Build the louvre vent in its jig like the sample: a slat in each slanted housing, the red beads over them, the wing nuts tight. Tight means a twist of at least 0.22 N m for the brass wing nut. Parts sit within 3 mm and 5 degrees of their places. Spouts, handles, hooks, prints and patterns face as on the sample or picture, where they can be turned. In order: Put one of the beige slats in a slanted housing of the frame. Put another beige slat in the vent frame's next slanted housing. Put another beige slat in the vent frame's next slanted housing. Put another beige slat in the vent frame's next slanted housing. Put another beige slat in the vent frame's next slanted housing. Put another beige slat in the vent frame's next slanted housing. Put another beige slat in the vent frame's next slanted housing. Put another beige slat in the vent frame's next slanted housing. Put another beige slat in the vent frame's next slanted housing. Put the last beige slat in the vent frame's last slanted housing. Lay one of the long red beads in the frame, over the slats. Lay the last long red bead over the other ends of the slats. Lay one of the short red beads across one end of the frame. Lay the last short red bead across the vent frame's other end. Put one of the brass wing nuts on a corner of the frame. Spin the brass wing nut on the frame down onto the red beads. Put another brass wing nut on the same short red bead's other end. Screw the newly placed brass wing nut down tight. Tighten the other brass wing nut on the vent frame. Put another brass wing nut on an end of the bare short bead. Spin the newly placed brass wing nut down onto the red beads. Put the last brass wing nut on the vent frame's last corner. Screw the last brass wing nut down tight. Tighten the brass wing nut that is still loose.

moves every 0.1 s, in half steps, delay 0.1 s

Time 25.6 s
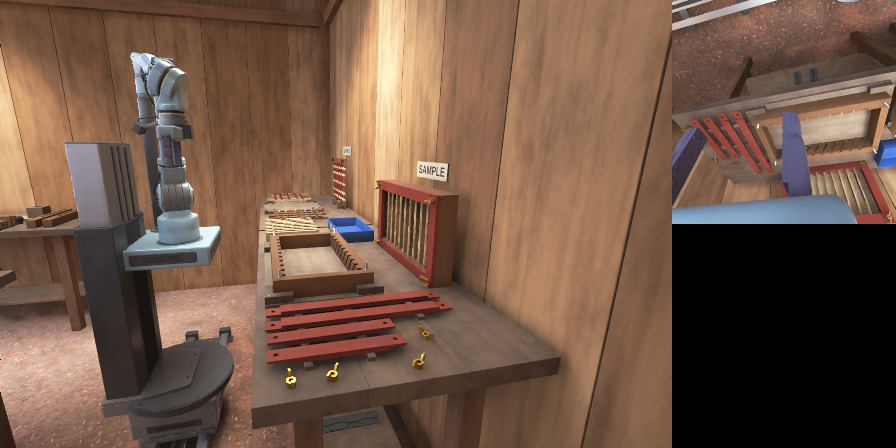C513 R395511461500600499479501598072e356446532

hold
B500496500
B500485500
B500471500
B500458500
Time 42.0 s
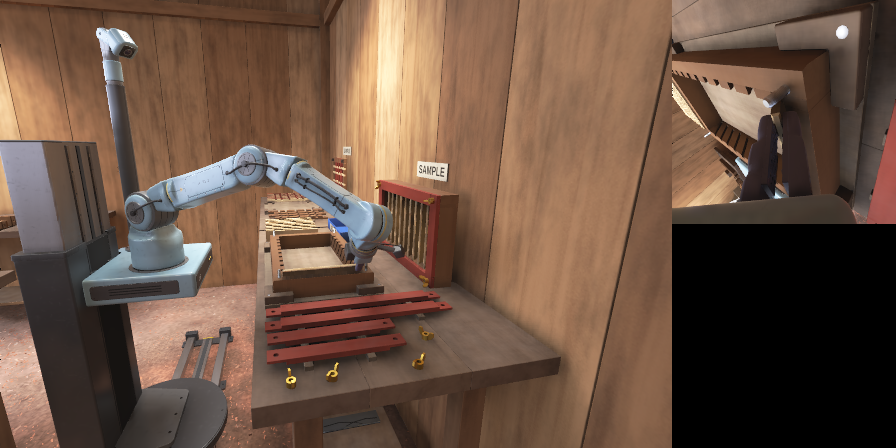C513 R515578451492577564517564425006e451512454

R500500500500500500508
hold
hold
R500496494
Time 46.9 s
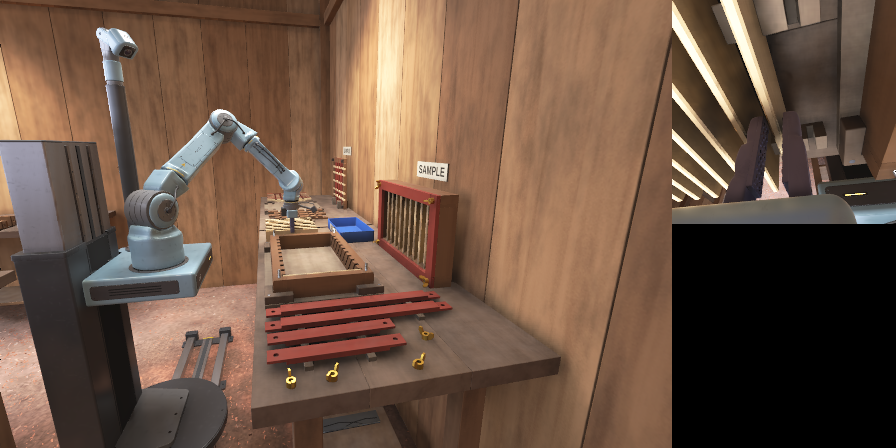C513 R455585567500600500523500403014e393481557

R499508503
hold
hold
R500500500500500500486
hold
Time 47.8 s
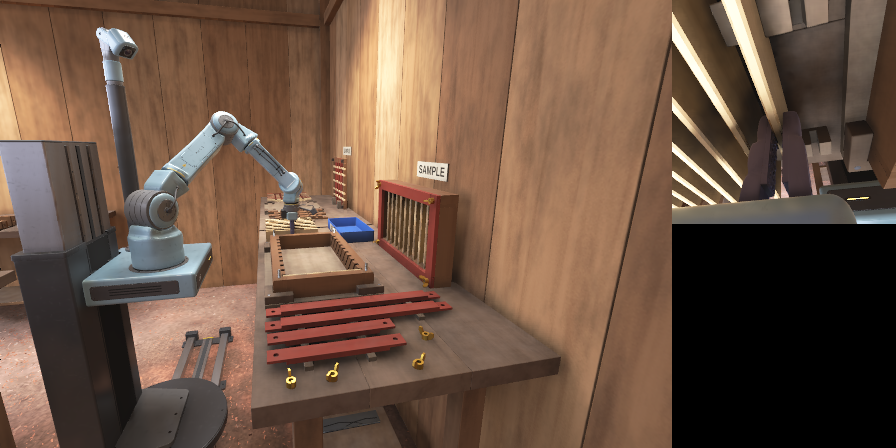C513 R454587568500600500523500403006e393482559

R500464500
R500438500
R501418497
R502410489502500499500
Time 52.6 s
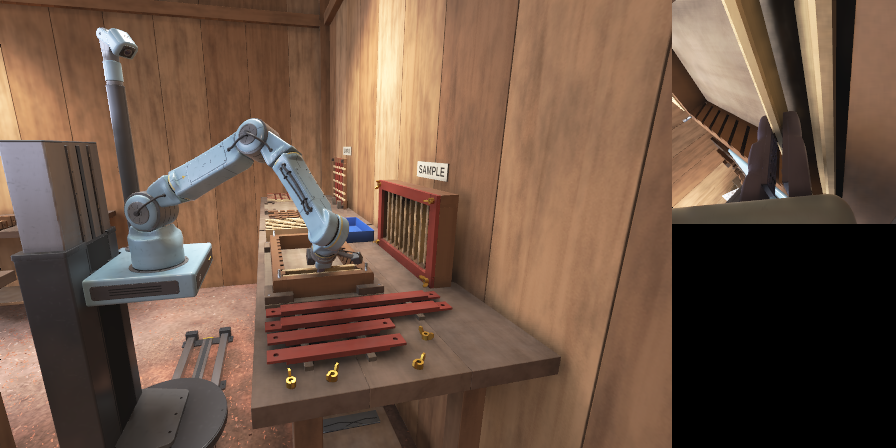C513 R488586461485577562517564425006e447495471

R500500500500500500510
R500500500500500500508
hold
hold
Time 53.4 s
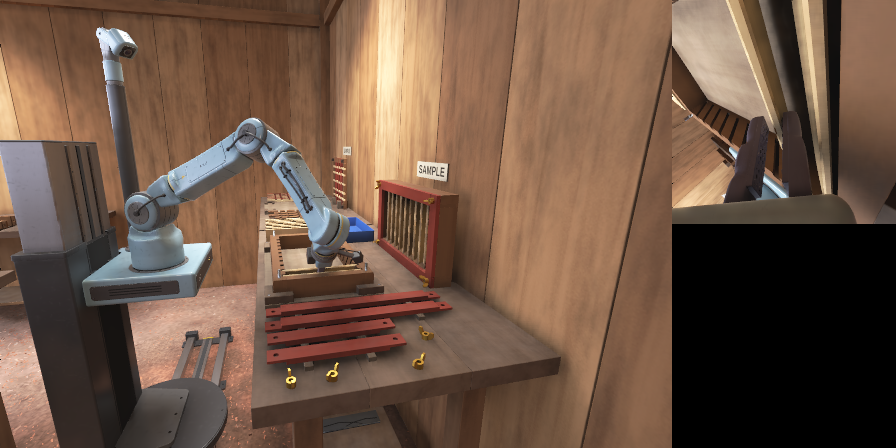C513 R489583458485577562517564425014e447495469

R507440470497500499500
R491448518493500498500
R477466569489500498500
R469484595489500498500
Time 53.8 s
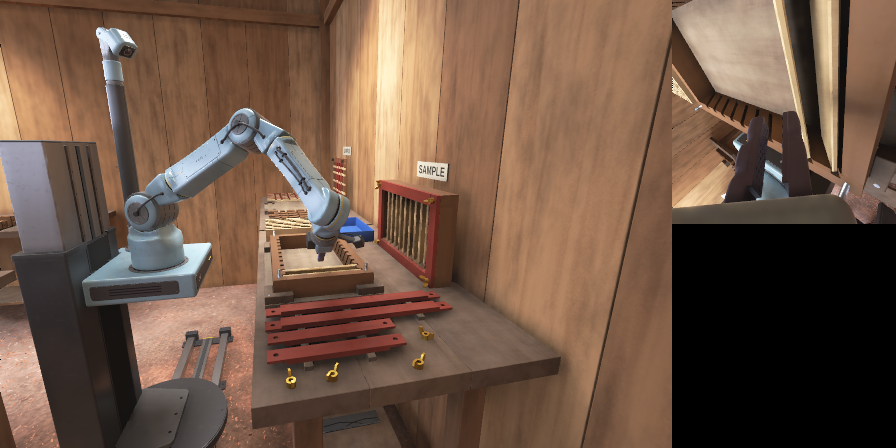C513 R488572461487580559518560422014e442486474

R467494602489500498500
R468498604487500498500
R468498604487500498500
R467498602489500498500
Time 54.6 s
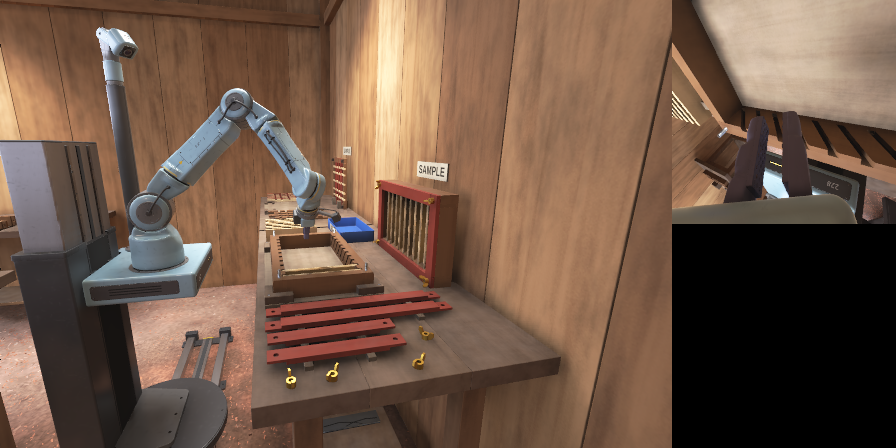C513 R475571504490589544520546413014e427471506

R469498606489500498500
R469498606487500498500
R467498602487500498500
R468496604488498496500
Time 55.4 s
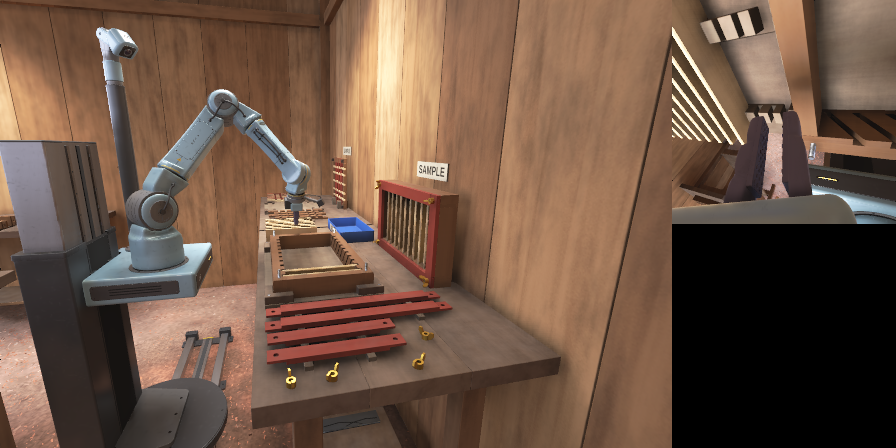C513 R461570550493596527522528406014e404467534

R469504601489500498500
R471514595490500497500
R477520580490500497500
R485520554
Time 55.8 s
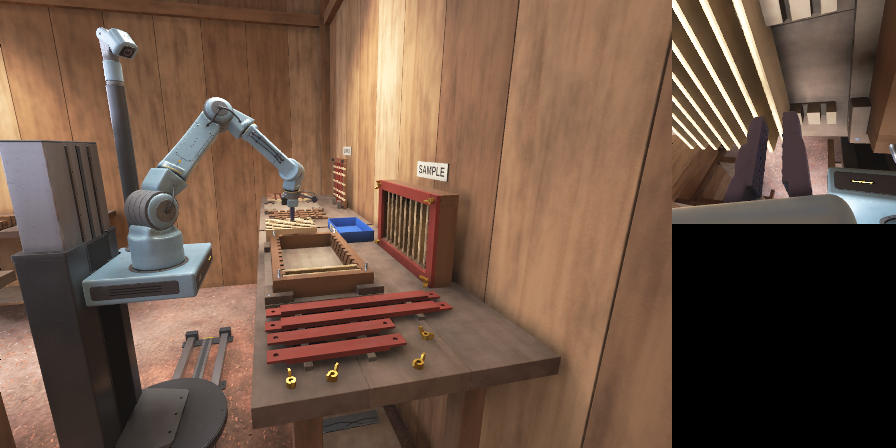C513 R454572571496598519522519404014e393471548

R490514531497500499500
R496506512
hold
hold
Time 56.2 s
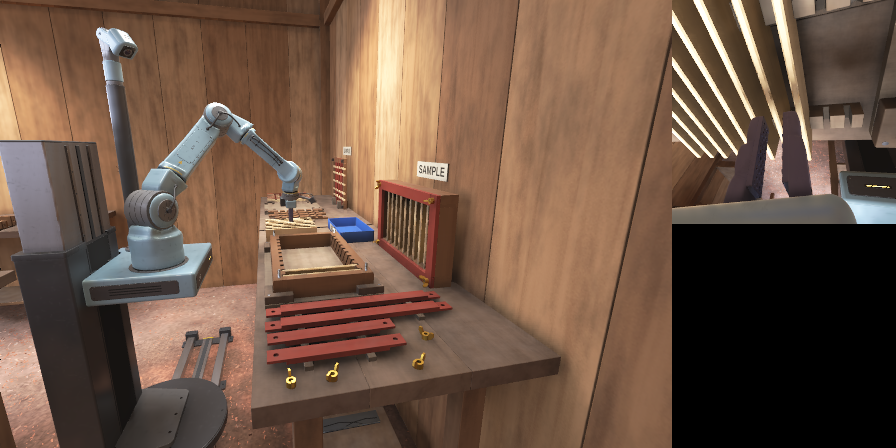C513 R452575577496599516522517404014e390475553

hold
R501508496493500498500
R502518489484500497500
R504528486477500495500
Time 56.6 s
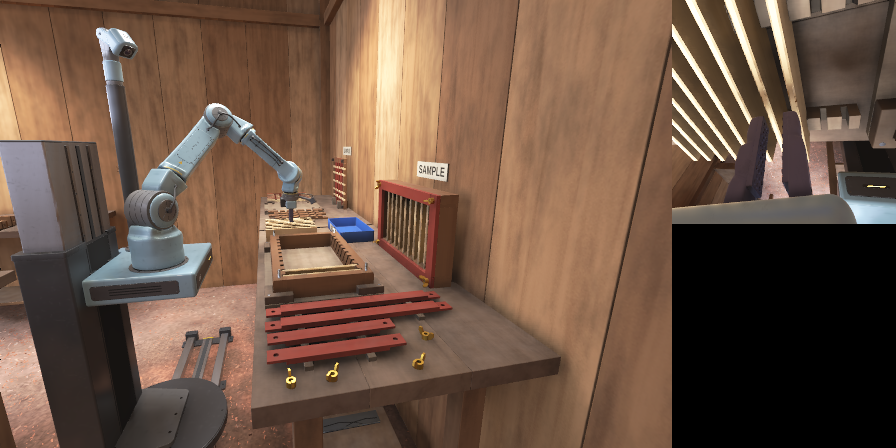C513 R452576576497599513522513403014e390476554

R504534486477500495500
R501536491484500497500
R499534498
R501528502
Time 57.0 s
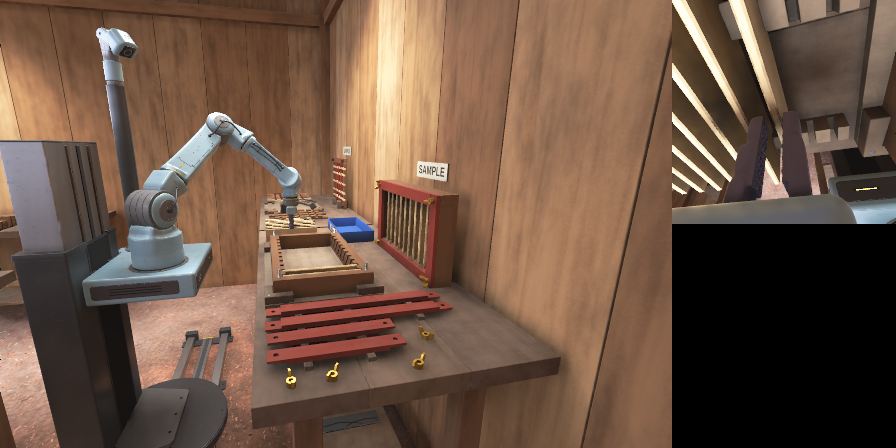C513 R453583574500600500522500403014e388483561

R499522504
R499512503
hold
hold
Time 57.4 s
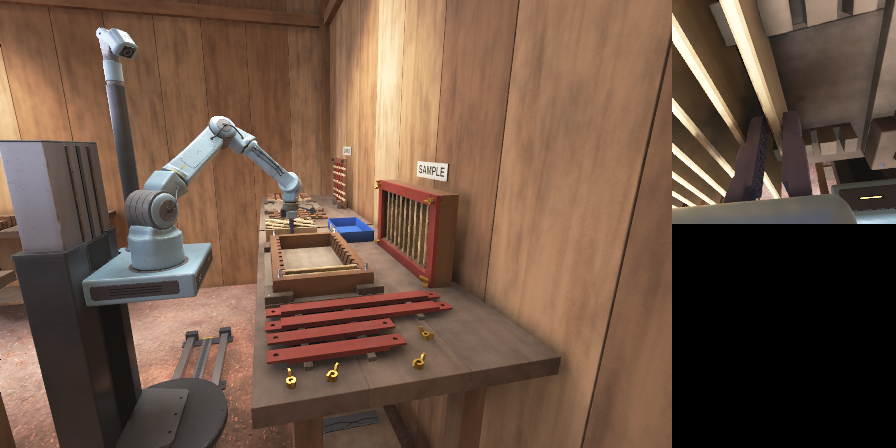C513 R453587575500600500523500403014e389486563

hold
R500500500500500500486
hold
hold
hold
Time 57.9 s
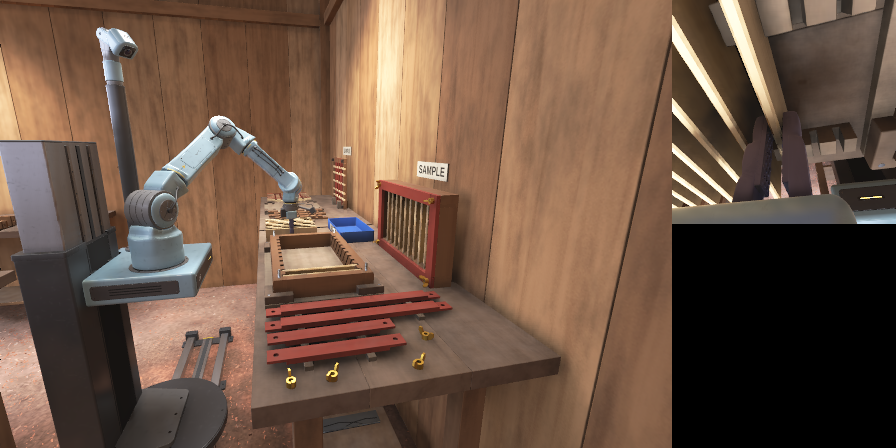C513 R453587575500600500523500403006e389486563

R500498500
R500486500
R500470500
R500446500
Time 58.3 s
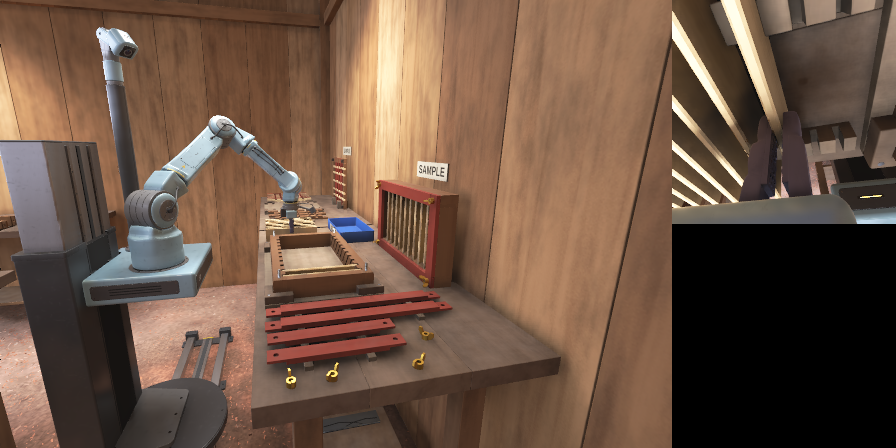C513 R453586575500600500523500403006e389485563

R502426499
R502412493e471464478
R504416482503500501500e478462472
R515444452509500501500
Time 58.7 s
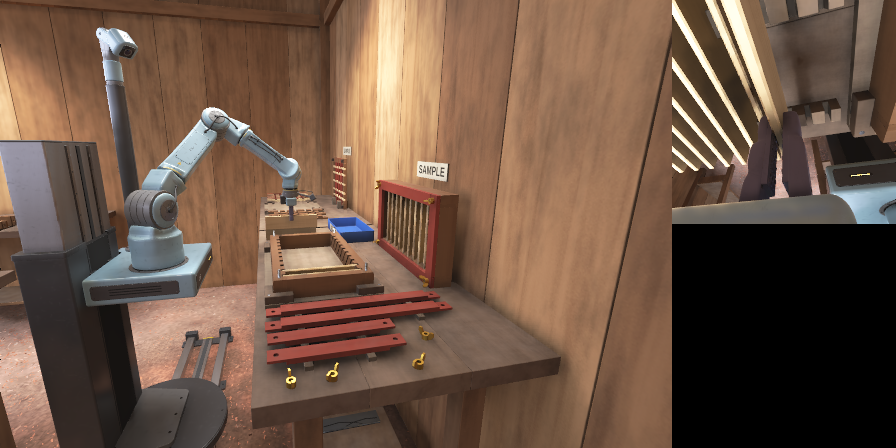C513 R453571574500600500522500403006e384478558

R527472419514500504500
R530492403515500506500
R530500403516500503500
R530504403516500503500e556472430
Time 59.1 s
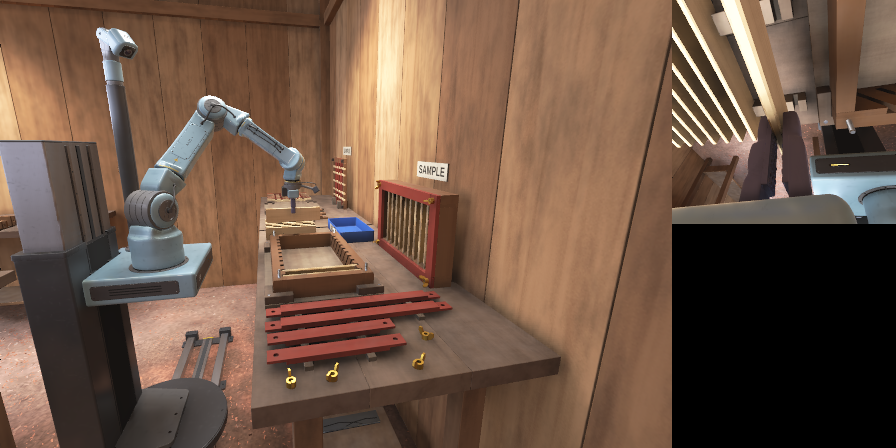C513 R458563559498600509522509403006e389469547

R529502401516500505500
R530502403516500505500
R531502400516500503500
R530502403516500503500
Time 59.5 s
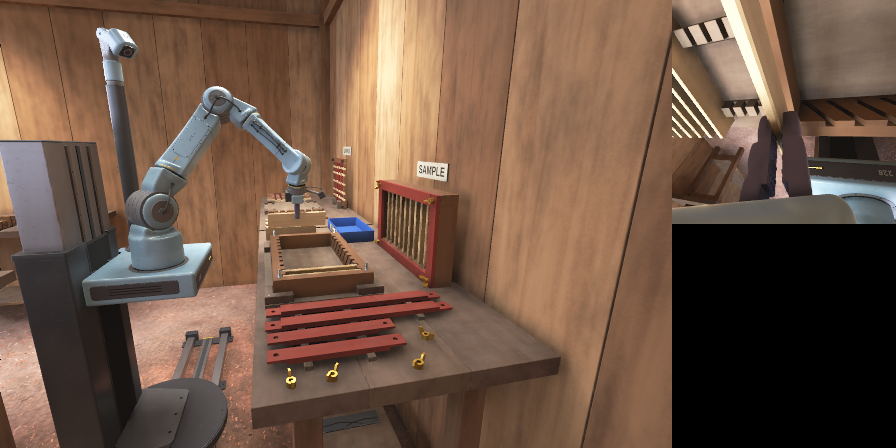C513 R464563537495598521522522405006e402465532

R530502403516502505500
R530502403516502505500
R532502402516500503500
R531502400516500503500
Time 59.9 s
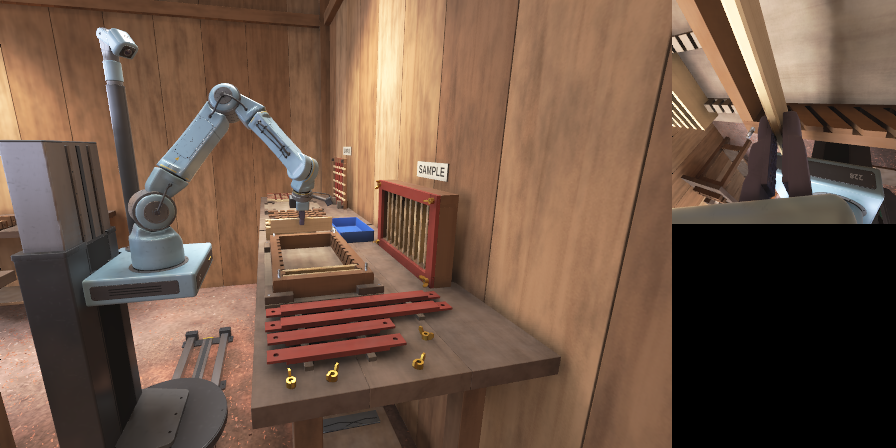C513 R471564516492594533521534408006e414465519

R530502403516500503500
R530502403516500503500
R532502402516500505500
R532502402516500505500
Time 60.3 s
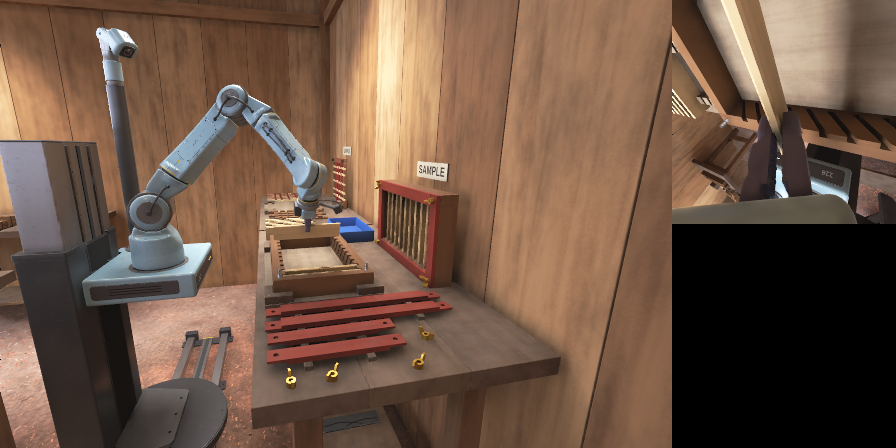C513 R478564494490589544520545413006e426469503

R532502402516500503500
R530502403516500503500
R529504405516500503500
R528514414516500503500
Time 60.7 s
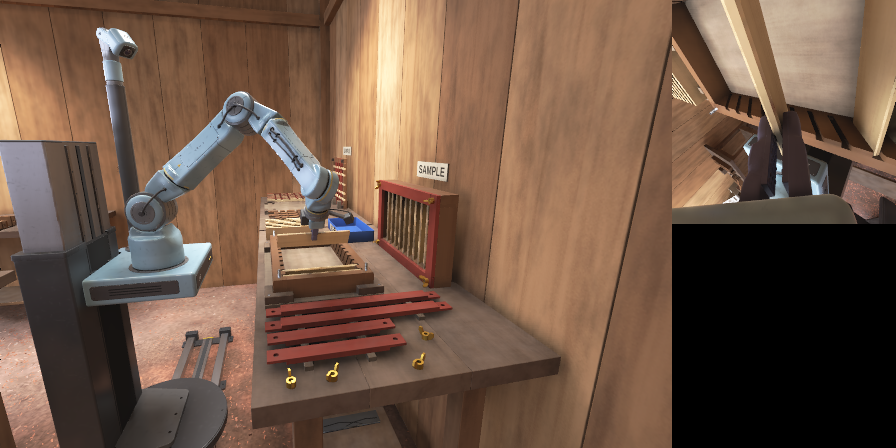C513 R484565473487583555519556419006e436477485

R523524431513500502500
R513530464507500502500
R504528492
R500518506
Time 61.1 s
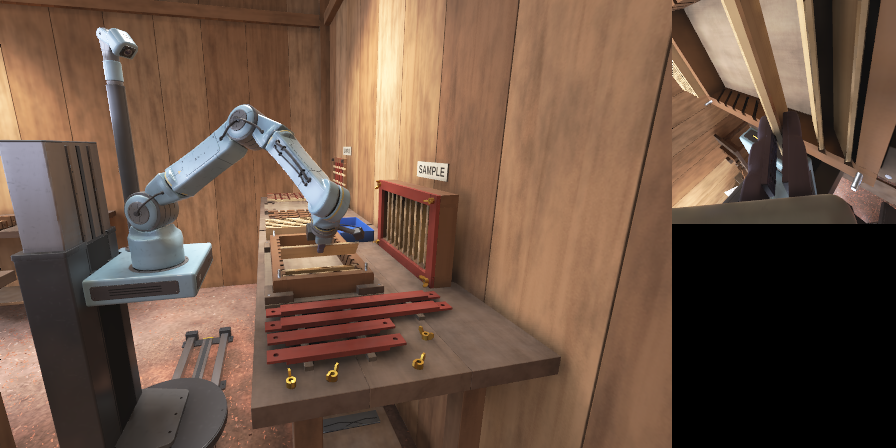C513 R489570458485577562517564425006e443488471

R499506503500500500500
hold
hold
R498508507
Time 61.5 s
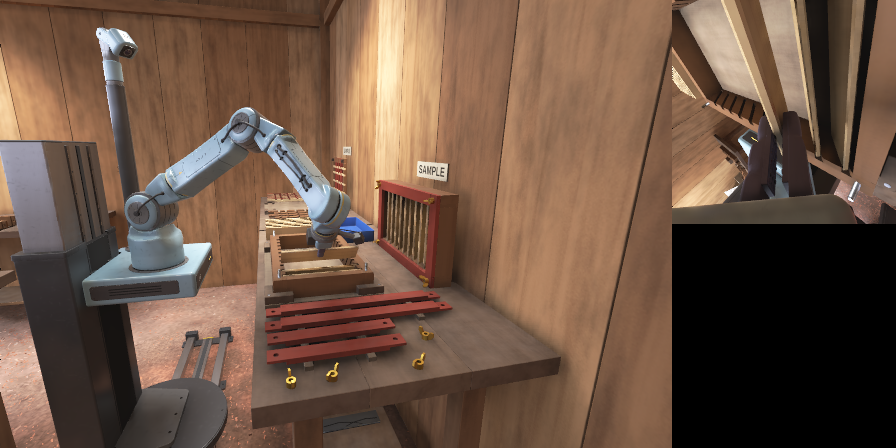C513 R489571459485577562517564425006e443489471

R498516511
R497518516
R495520516
R495526523
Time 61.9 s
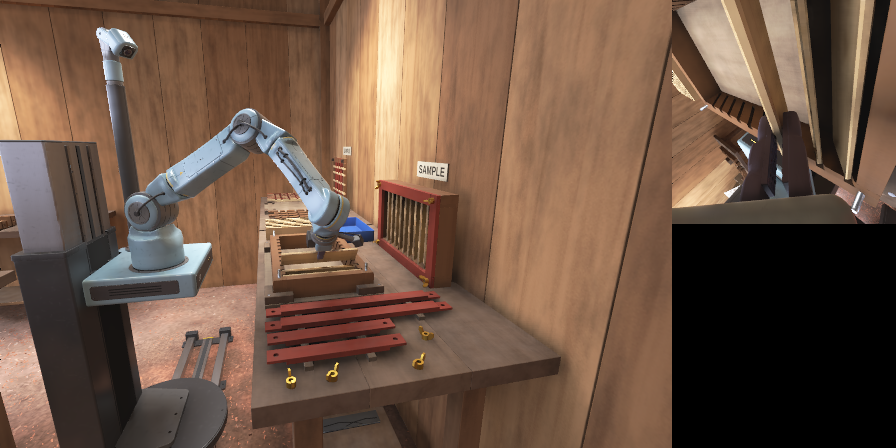C513 R488574461485577562517564425006e444489472

R495532527
R493536530
R493536528
R494530525
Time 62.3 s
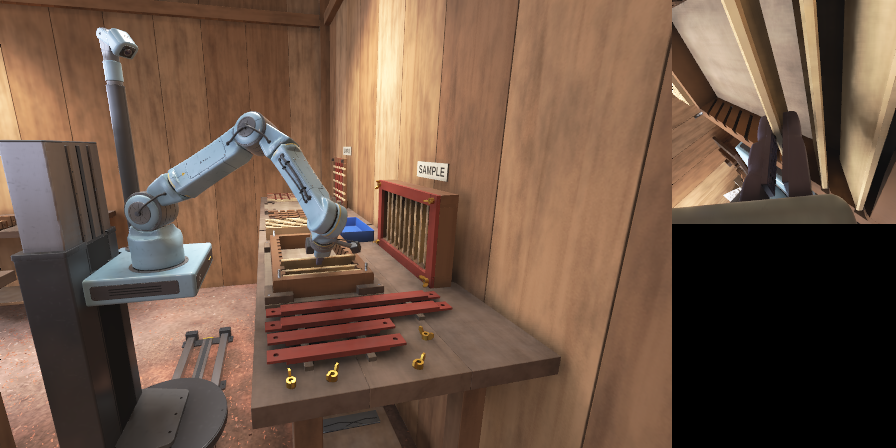C513 R487581466485577562517564425006e446491476

R496522518
R498512511
hold
hold
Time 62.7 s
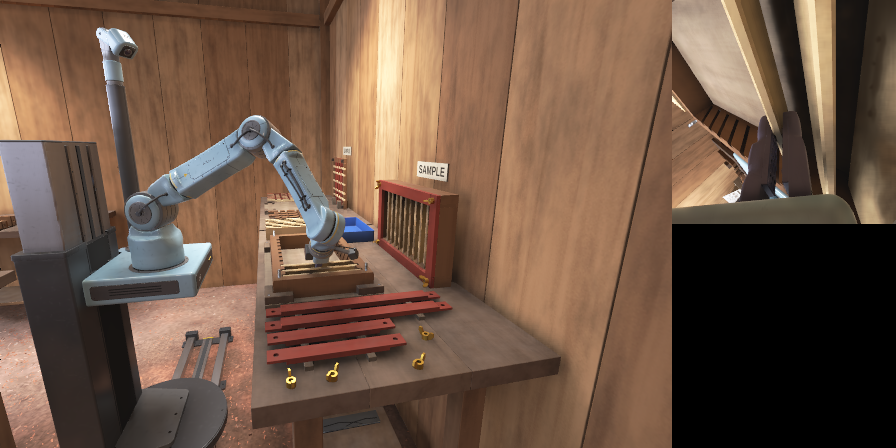C513 R486586470485577562517564425006e447493479

hold
R500500500500500500510
R500500500500500500508
hold
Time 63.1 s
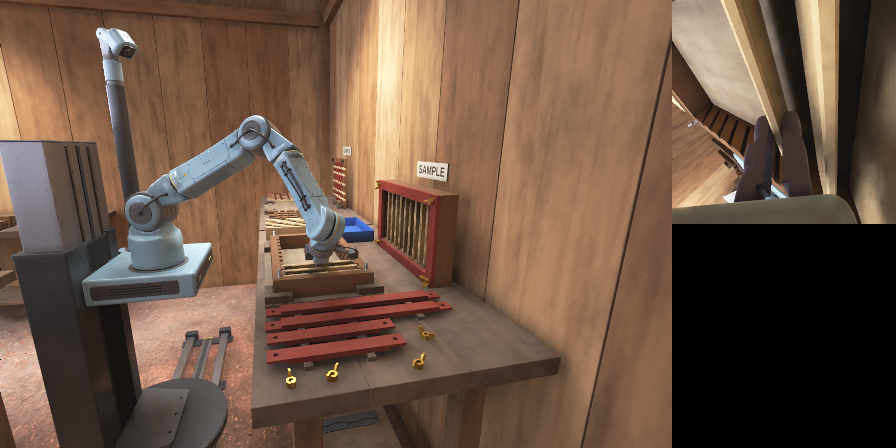C513 R486586471485577562517564425013e447493479

hold
R500494494
R503486484
R507468470
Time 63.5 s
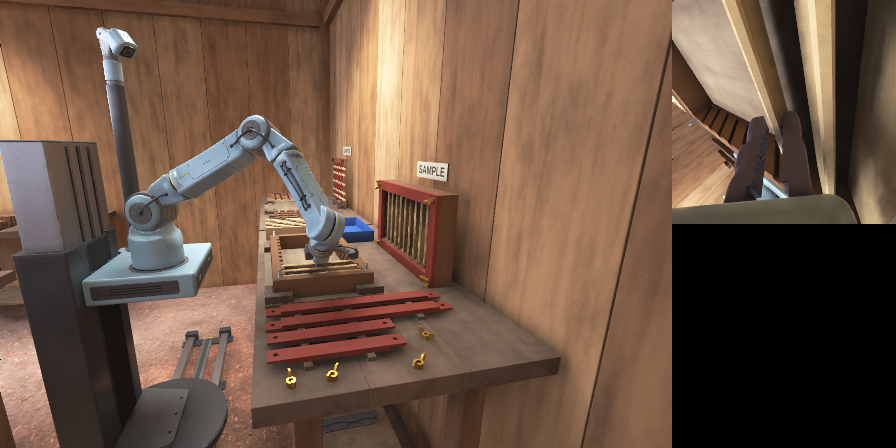C513 R486585470485577562517564425014e447493478

R511448458
R503442478497500499500
R490452527493500498500
R476468572489500498500
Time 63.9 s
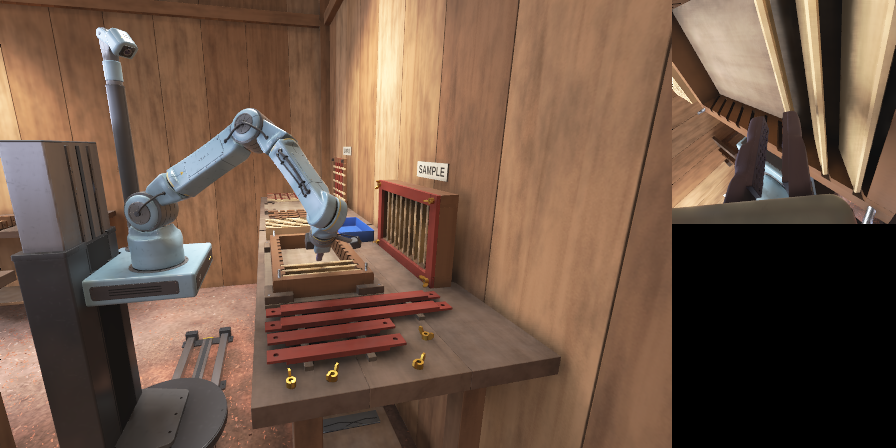C513 R487575464486578561518563424014e444489475

R469484593487500498500
R467494602489500498500
R468498604489500498500
R467498602487500498500
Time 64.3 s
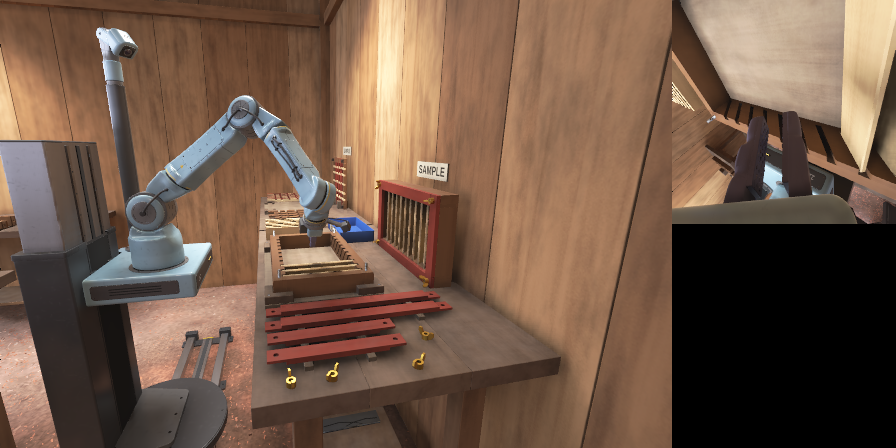C513 R481572485487583554519556419014e436478491

R468498604487500498500
R469498601489500498500
R469498601489500498500
R469498601488500496500
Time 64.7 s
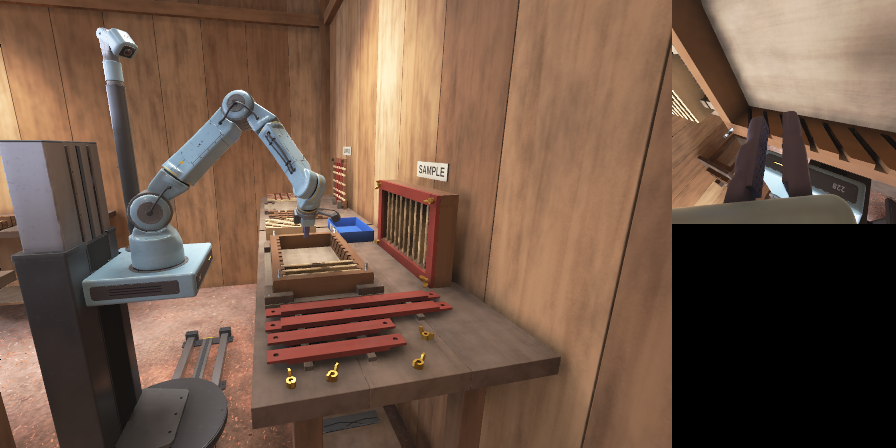C513 R474571507489588546520547414014e427472509

R468498604488500496500
R467498602489500498500
R467498602487500498500
R468498604487500498500
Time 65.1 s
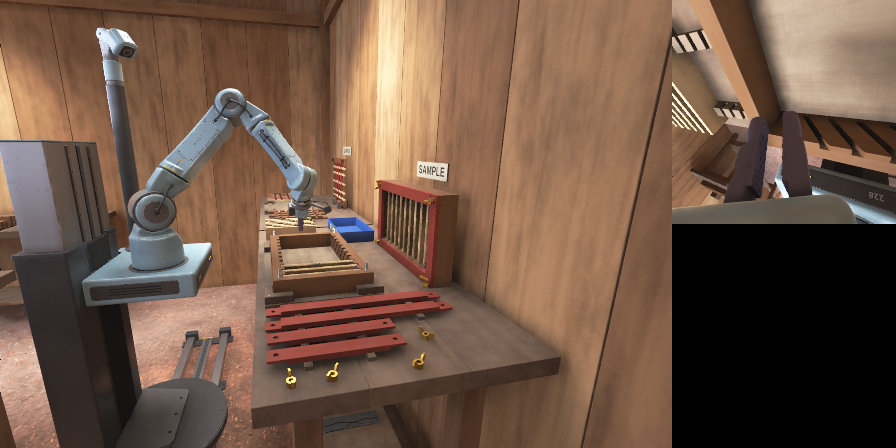C513 R467571530491592538521539410014e415468524

R469496601489500498500
R469498601489500498500
R468498604488500496500
R469500601488500496500
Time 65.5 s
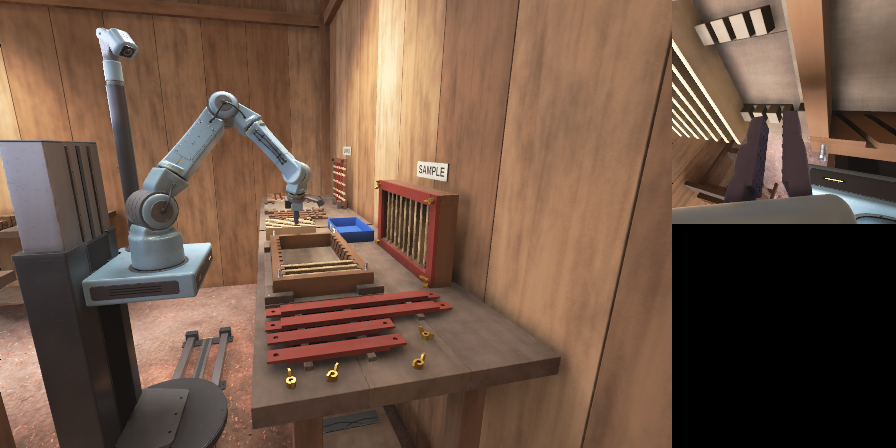C513 R460570553493596529521530407014e403468537

R471500599489498498500
R471506599489498498500
R472516592490500497500
R477520574493500498500
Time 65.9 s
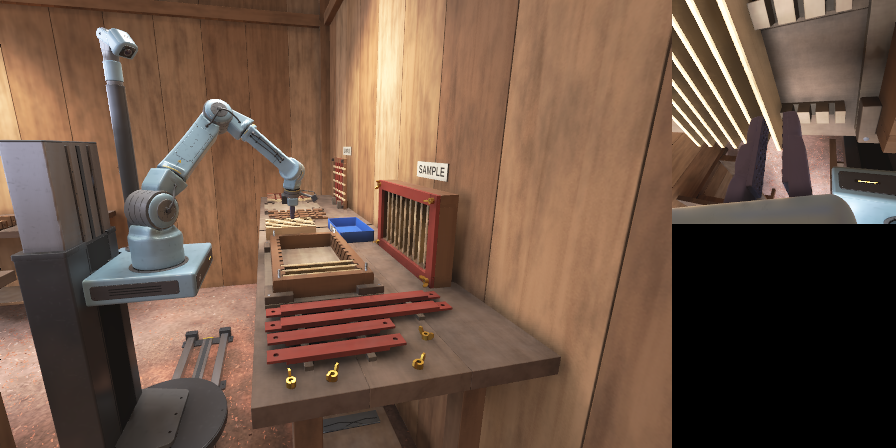C513 R453572577495598519522520405014e390475553

R485518548495500498500
R493512523497500499500
R497506510
hold
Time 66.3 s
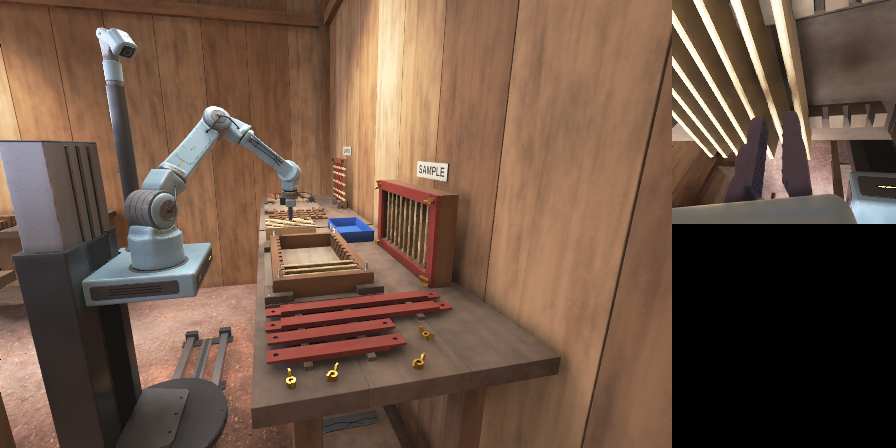C513 R451575584496599517523517404014e387478557

hold
hold
R502508495491500499500
R503518490484500497500
R502528489479500495500
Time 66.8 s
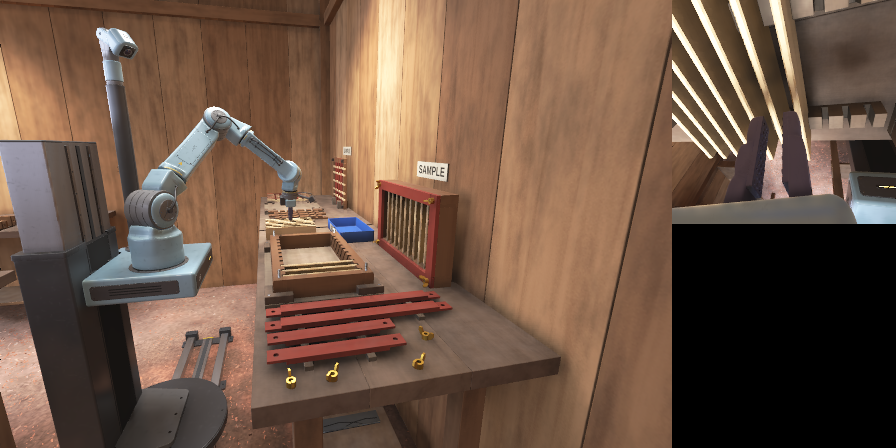C513 R451575583496599514522515404014e387479558

R503534484477500495500
R503536490484500497500
R501536497
R499528503
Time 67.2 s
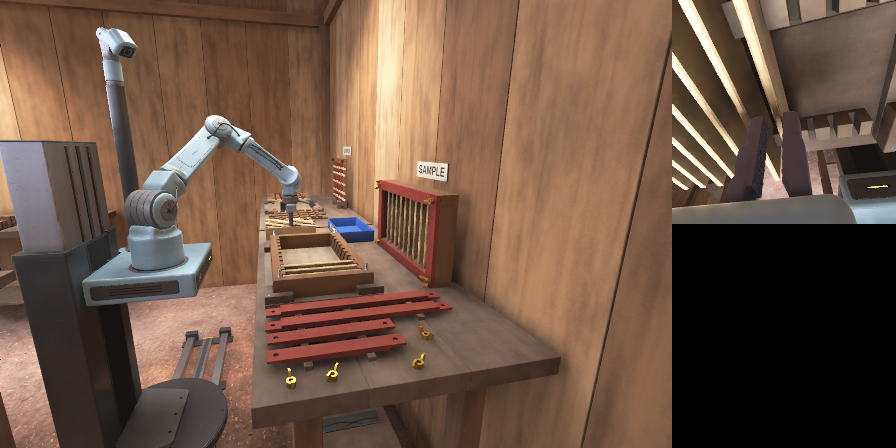C513 R452582581499600500523500403014e385486565

R498520505
R499510503
R500504500
hold
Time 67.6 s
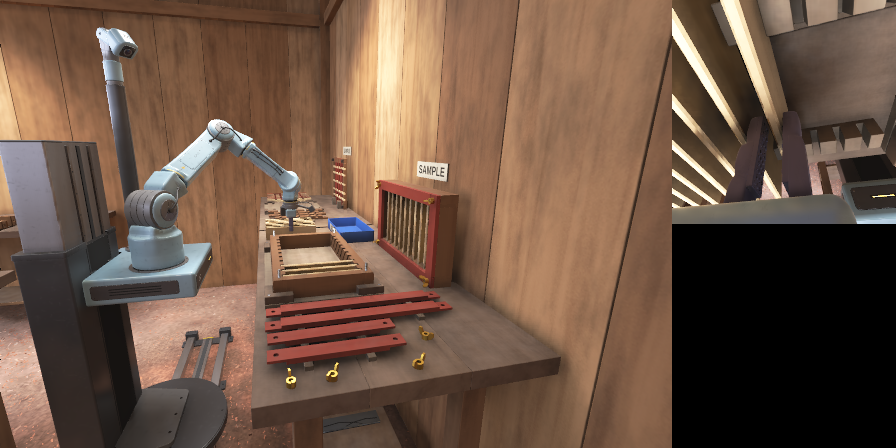C513 R451587581499600500523500403014e386489567

hold
R500500500500500500486
hold
hold
